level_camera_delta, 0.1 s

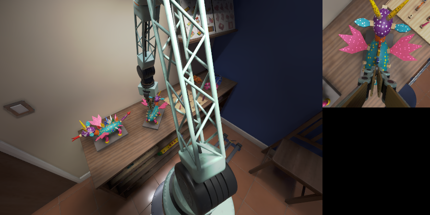R -82 629 645, 3 100 9, 96 0 -27, 5. Camera 832, 0 70 71, 100 0 0

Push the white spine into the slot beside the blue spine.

R500502500500499500495
